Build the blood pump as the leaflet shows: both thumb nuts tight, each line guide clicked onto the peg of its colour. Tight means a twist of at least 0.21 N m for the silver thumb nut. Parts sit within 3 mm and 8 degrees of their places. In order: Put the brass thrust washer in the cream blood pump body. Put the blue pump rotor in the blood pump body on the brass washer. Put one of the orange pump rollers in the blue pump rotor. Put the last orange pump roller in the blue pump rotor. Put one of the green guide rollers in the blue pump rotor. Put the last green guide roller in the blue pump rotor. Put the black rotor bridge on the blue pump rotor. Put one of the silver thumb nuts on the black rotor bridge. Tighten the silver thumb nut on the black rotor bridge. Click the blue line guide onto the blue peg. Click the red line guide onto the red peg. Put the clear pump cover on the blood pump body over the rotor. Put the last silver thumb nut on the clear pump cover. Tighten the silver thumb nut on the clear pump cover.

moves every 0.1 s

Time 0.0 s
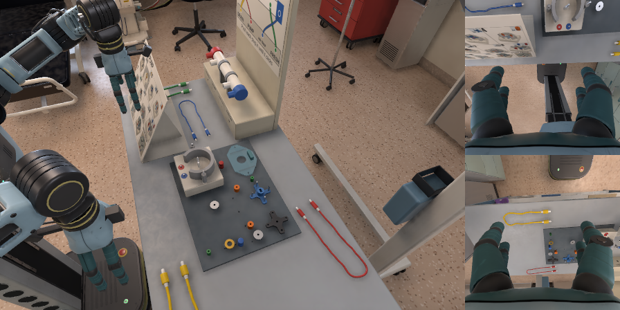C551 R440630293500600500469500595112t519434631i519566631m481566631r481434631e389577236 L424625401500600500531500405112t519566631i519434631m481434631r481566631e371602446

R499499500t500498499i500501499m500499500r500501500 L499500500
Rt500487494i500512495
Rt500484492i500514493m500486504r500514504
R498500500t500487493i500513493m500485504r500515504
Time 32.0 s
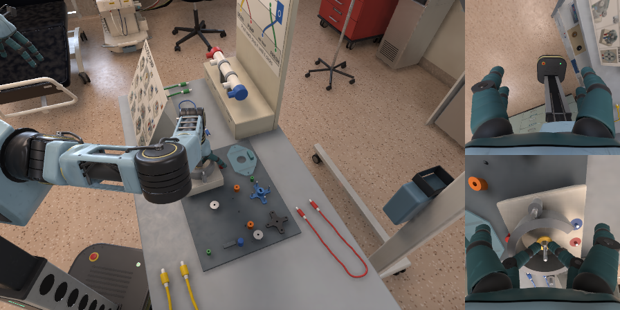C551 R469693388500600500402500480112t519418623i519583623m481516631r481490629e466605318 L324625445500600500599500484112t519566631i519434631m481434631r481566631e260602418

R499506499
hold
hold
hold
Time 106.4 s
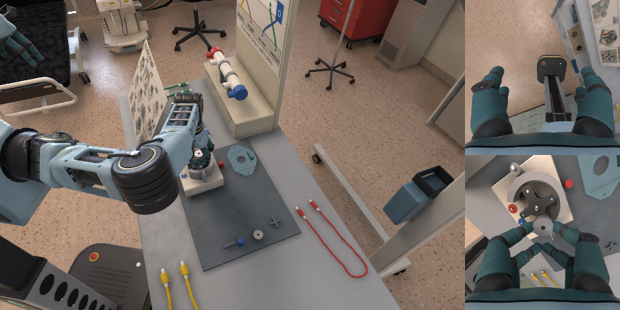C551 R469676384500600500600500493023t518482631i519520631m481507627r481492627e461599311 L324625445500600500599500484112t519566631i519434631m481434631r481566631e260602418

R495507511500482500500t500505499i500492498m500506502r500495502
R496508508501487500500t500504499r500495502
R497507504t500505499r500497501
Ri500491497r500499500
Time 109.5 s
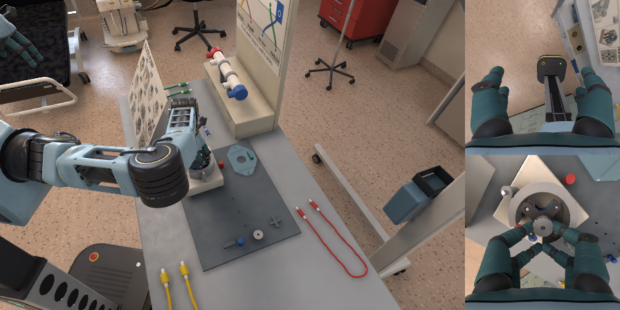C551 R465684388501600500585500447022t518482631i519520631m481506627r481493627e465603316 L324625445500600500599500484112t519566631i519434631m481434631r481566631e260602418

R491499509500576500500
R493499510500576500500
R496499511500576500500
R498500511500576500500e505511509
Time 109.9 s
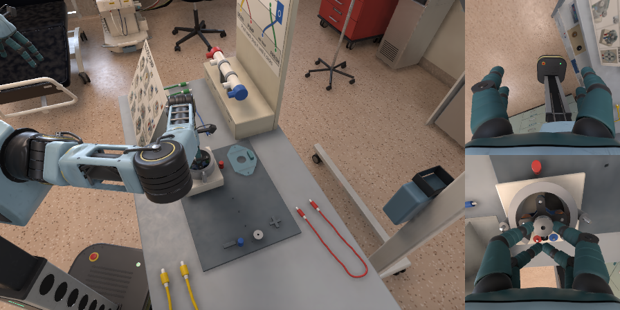C551 R463684392500600500517500401022t519482631i519520632m481506627r481494627e466605319 L324625445500600500599500484112t519566631i519434631m481434631r481566631e260602418

R501500511500576500500e505512509
R503500511500576500500e505513509
R506500510500576500500
R507500508500576500500
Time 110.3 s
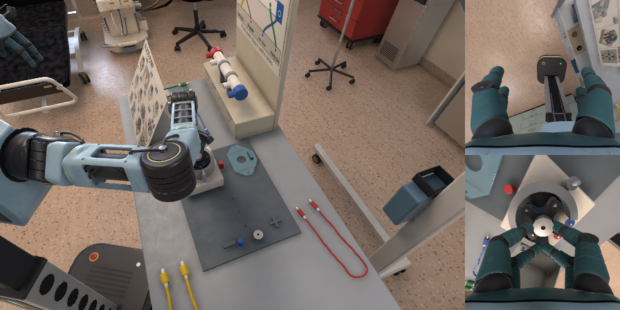C551 R464684395500600499438500421022t519482631i519520632m481506627r481494627e467608321 L324625445500600500599500484112t519566631i519434631m481434631r481566631e260602418

R509500506500576500500
R510499504500576499500
R511499501500576499500
R511500498500576499500
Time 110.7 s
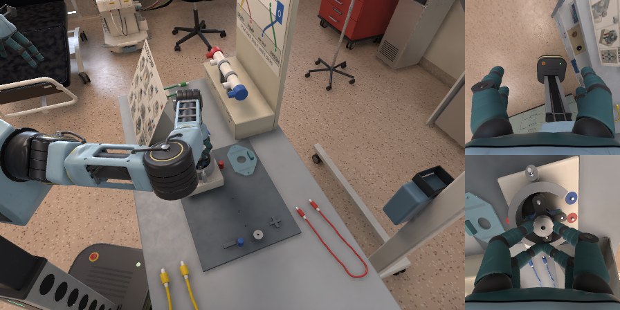C551 R467684397500600500400500494022t519482631i519520632m481506627r481494627e468609323 L324625445500600500599500484112t519566631i519434631m481434631r481566631e260602418

R511500496500576500500
R510499493500576500500
R509499491500576500500
R507499490500573499500e498497494
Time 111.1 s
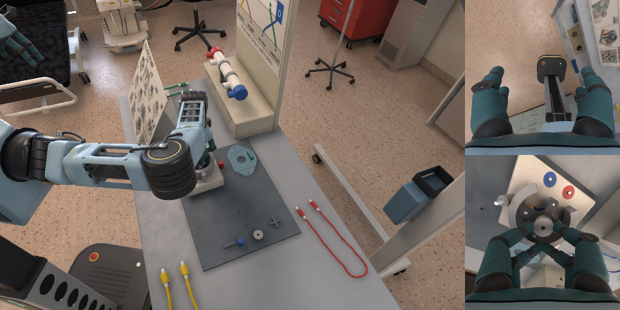C551 R471684395500600500429500570022t519482631i519520632m481506627r481494627e467608322 L324625445500600500599500484112t519566631i519434631m481434631r481566631e260602418

R504499492500553499500e498497496
R501499495500530499500e499499497
hold
R499499498500504500500
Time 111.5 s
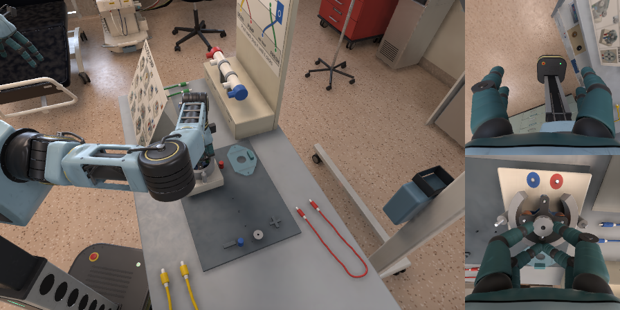C551 R472684394500600500458500591022t519482631i519520632m481506627r481494627e467607321 L324625445500600500599500484112t519566631i519434631m481434631r481566631e260603418

hold
hold
R498500500500495500500t500510497i500483494m500495498r500505498
R497500501500486500500t500504499i500494498m500498499r500502499
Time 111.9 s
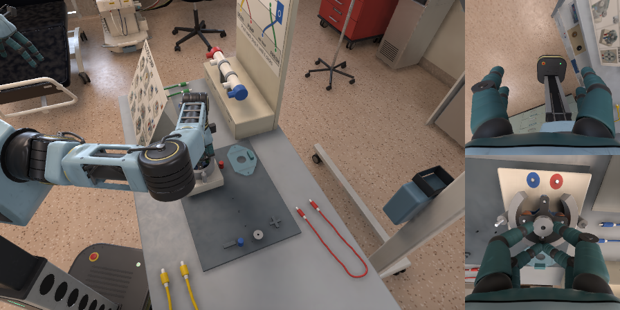C551 R472684394500600500456500590022t519482631i519520632m481506627r481493627e467607320 L324625445500600500599500484112t519566631i519434631m481434631r481566631e260603418

R495499503500467500500t500499500i500501500m500501500r500499500
R493499505500447500500t500497500i500503500m500503500r500497500
R490500506500433500500t500495500i500505500m500505500r500495500
R489500506500427500500t500495500m500511502r500489502
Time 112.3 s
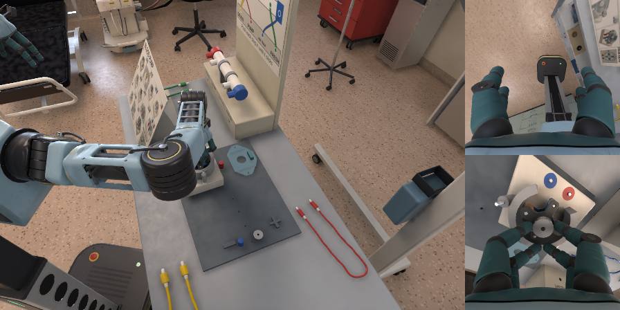C551 R470684396500600500415500553031t519478631i519525632m481509627r481490627e467608322 L324625445500600500599500484112t519566631i519434631m481434631r481566631e260603418

R488499504500425500500t500495500i500502499m500513503r500488503
R487499501501424500500t500499500i500499499m500511503r500490503
R486499498501424500500t500501500m500507502r500493502
R487499496501424500500i500498500m500504501
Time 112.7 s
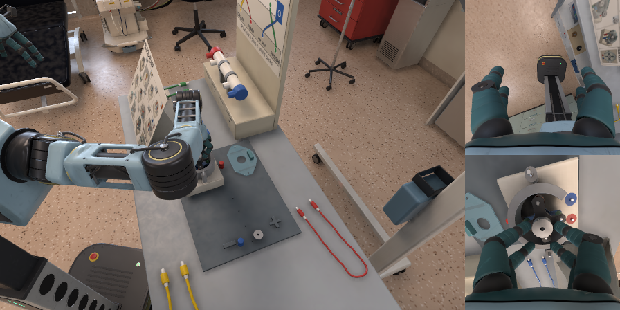C551 R466684396500600500404500473033t519476631i519525631m481521630r481479630e467608322 L324625445500600500599500484112t519566631i519434631m481434631r481566631e260603418

R488499493500424500500m500503501e499499496
R490499492500424500500e499499495
R492499490500424500500e498497493
R494499488500423500500e497494492
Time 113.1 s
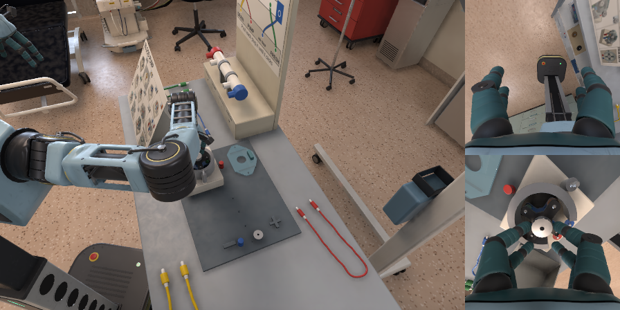C551 R463684394500600500456500410031t519476631i519524631m481523631r481477631e467608321 L324625445500600500599500484112t519566631i519434631m481434631r481566631e260603418

R496499487500423500500e497494491
R498499487500423500500
R501499487501424500500
R503500488500424500500
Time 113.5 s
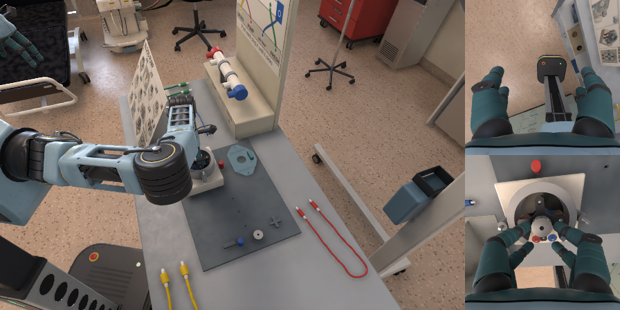C551 R463684390500600500539500408031t519476631i519524631m481523631r481477631e466605318 L324625445500600500599500484112t519566631i519434631m481434631r481566631e260602418

R506499489500424500500
R508499491500424500500
R510499493500424500500
R510499495500424500500
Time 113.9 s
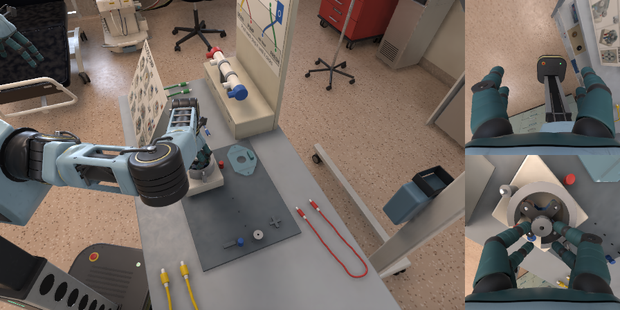C551 R466684387500600500594500467031t519476631i519524631m481523631r481477631e465603316 L324625445500600500599500484112t519566631i519434631m481434631r481566631e260602418

R511499498500423500500e500503498
R511499501500423500500e502508500
R511499503501423500500
R509499505500424500500
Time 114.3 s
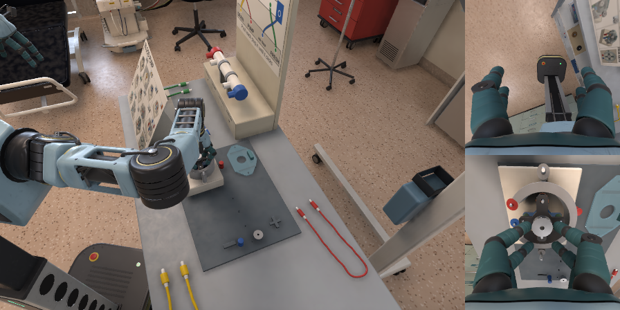C551 R470684388500600500587500549031t519476631i519524631m481523631r481477631e465604315 L324625445500600500599500484112t519566631i519434631m481434631r481566631e260602418

R508499507500424500500
R506499509500428500500
R503499507500447500500
hold
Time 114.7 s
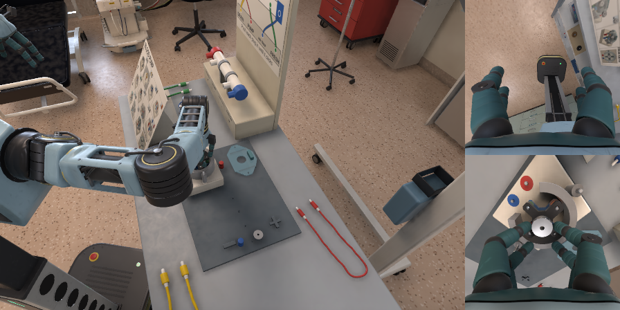C551 R472684391500600499533501594031t519476631i519524631m481523631r481477631e466606318 L324625445500600500599500484112t519566631i519434631m481434631r481566631e260602418

R500499501501487500500
hold
hold
R499499499500500499500
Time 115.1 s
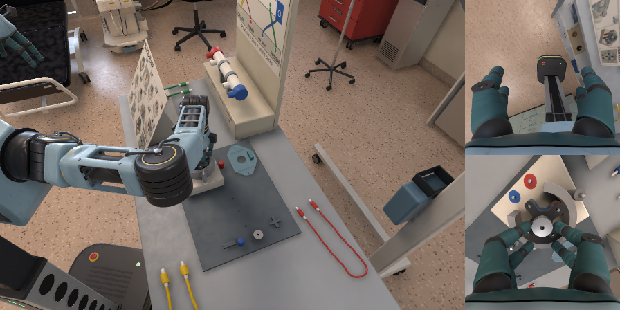C551 R472684391500600500527500596031t519476631i519524631m481523631r481477631e466606318 L324625445500600500599500484112t519566631i519434631m481434631r481566631e260602418

hold
hold
hold
Rt500505500i500495500m500495500r500504500
hold
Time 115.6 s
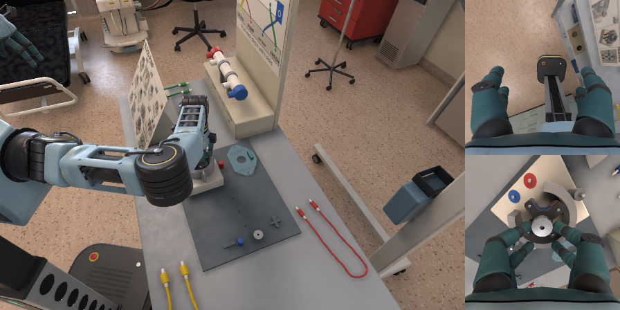C551 R472684391501600500527500596027t519479631i519522631m481521631r481479631e466606318 L324625445500600500599500484112t519566631i519434631m481434631r481566631e260602418

Rt500505500i500495500m500495500
Rt499500500i500499500m500495500r500504500
Rt500499500m500495500r500504500
hold
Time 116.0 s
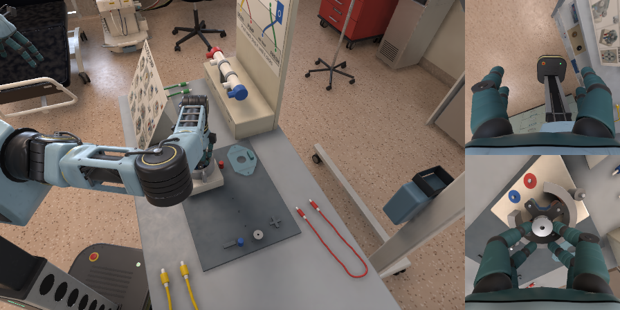C551 R472684391500600500527500596026t519478631i519521631m481516631r481483631e466606318 L324625445500600500599500484112t519566631i519434631m481434631r481566631e260602418

Rt500503499i500496499m500498499
Rt500509497i500489496m500492496r500508497
Rt500513495i500482493m500485493r500514494
Rt500514495i500480492m500484493r500516493
R498499499500502500500i500480492r500511495
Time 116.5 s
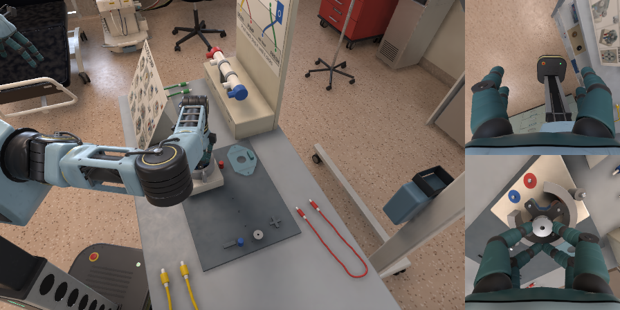C551 R472684391501600500527500596022t519481630i519519631m481505627r481493627e466606318 L324625445500600500599500484112t519566631i519434631m481434631r481566631e260602418

R498499497500514500500m500493497
R497499495500529500500
R495499492500547500500
R493499491500561500500
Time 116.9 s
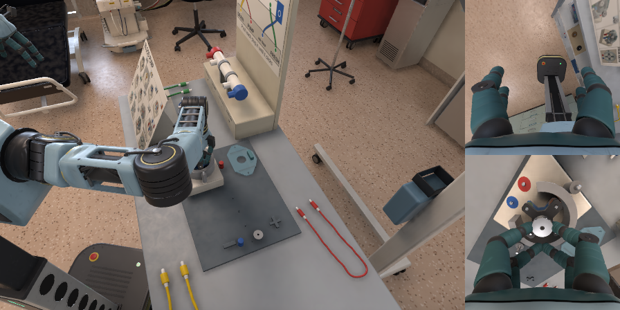C551 R471684390500600500551500586022t519481630i519519631m481505627r481493627e466605317 L324625445500600500599500484112t519566631i519434631m481434631r481566631e260602418

R490499492500570500500e497495494
R489499493500574500500e498497495
R487499495500576500500e499499498
R487499498500576500500
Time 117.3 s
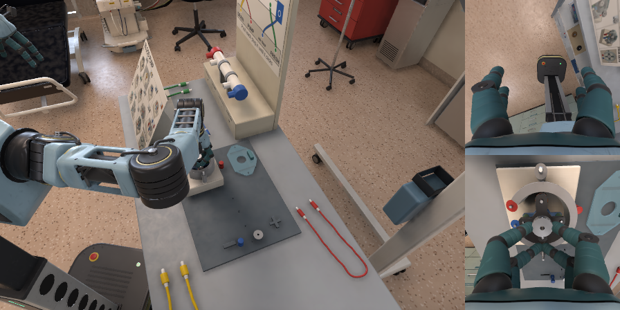C551 R469684387500600500597500525022t519481630i519519631m481505627r481493627e465604315 L324624445500600500599500484112t519566631i519434631m481434631r481566631e260602418

R487499500500576500500
R487499503500576500500
R488499505500576500500
R489499507501576500500
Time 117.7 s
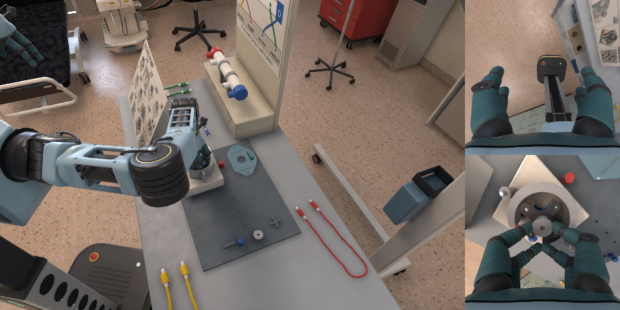C551 R465684388500600499584499445022t519481630i519519631m481505627r481493627e465604316 L324625445500600500599500484112t519566631i519434631m481434631r481566631e260602418

R491499509501576500500
R494499510500576500500
R496499511500577500500e505512509
R499499511500577500500
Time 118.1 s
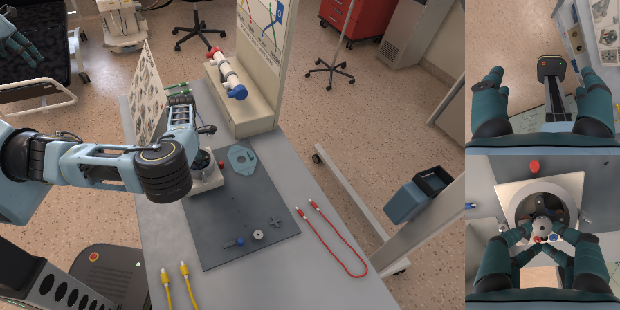C551 R463684391500600500515500401022t519481630i519519631m481505627r481493627e466605319 L324625445500600500599500484112t519566631i519434631m481434631r481566631e260602418

R501499511500576500500
R504499510500576500500
R506499509500576500500
R507499508500576499500
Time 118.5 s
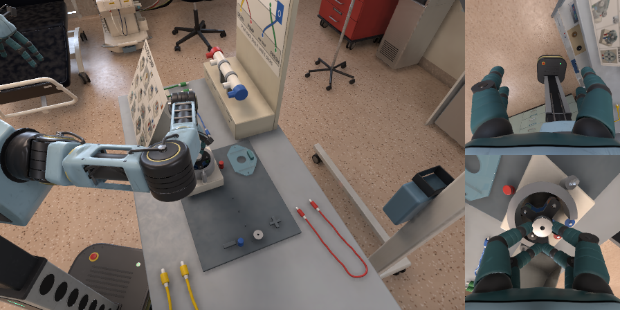C551 R464684395500600500436500423022t519481630i519519631m481505627r481493627e467608321 L324625445500600500599500484112t519566631i519434631m481434631r481566631e260603418

R509499505500576499500
R510499503500576499500
R511499501500576500500
R511499498500576500500
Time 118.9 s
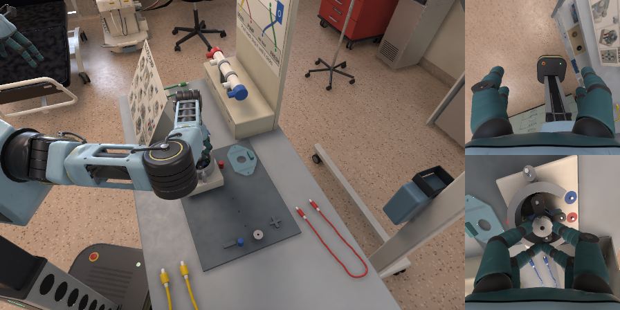C551 R467684397500600500400500496022t519481630i519519631m481505627r481493627e468609323 L324625445500600500599500484112t519566631i519434631m481434631r481566631e260603418

R510499495500576500500e500502499
R509499493500576500500e499499496
R508499491500576500500
R506499490500572500500
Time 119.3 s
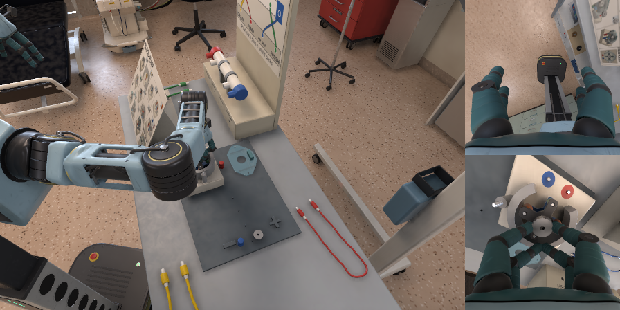C551 R471684395500600500430500572022t519481630i519519631m481505627r481493627e467608321 L324625445500600500599500484112t519566631i519434631m481434631r481566631e260602418

R503499492500553500500
hold
R500499497500513500500
hold
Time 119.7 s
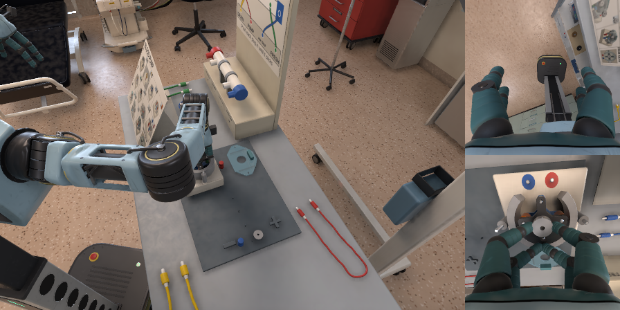C551 R472684393500600500469500595022t519481630i519519631m481505627r481493627e467607320 L324625445500600500599500484112t519566631i519434631m481434631r481566631e260603418

R499499499
hold
hold
R498499500500494499500t500510497i500484494m500495497r500506497
R498499501500486499500t500503499i500495498m500498499r500502499
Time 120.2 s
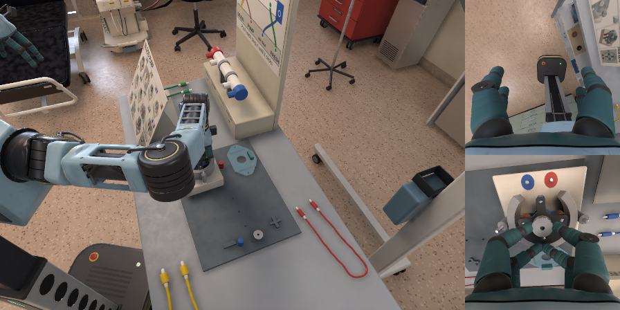C551 R472684393500600500469500595022t519481630i519519631m481505627r481493627e467607320 L324625445500600500599500484112t519566631i519434631m481434631r481566631e260603418

R496499504500466500500t500499500i500501500m500501500r500499500
R494499506500447500500t500497500i500503500m500503500r500497500
R491499508500432500500t500496500i500504500m500504500r500496500
R489499507500426500500
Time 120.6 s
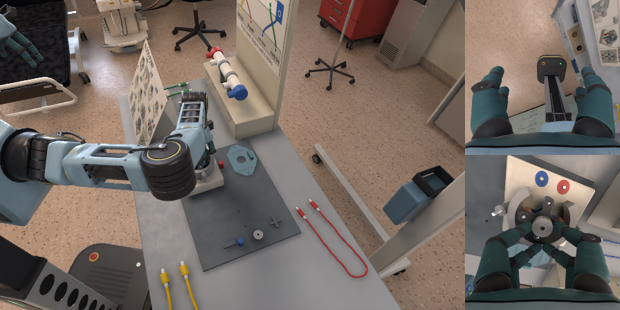C551 R471684395500600500429500570029t519477631i519523631m481508627r481490627e467608322 L324625445500600500599500484112t519566631i519434631m481434631r481566631e260603418

R488499505500424500500
R487499502500423500500t500501500i500499500m500508502r500493502
R487499499501422500500t500501500i500499500m500511503r500491503
R487499497501422500500m500511503r500490503e500502498
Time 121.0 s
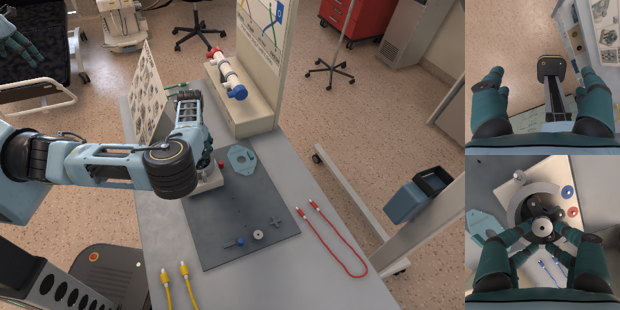C551 R467684397500600500400500493030t519477631i519523631m481514628r481485629e468609323 L324625445500600500599500484112t519566631i519434631m481434631r481566631e260603418

R488499494501423500500m500508502
R488499492500423500500
R490499490500423500500m500503501r500497500
R492499489500422500500t500499500r500498500
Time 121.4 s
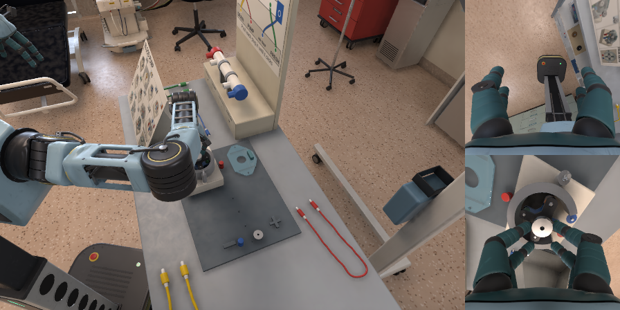C551 R464684395500600500440500420030t519477631i519523631m481522630r481478630e467608321 L324625445500600500599500484112t519566631i519434631m481434631r481566631e260602418

R495499487500422500500
R498499487500422500500
R501499487500423500500
R503499487500423500500m500501500e496494491
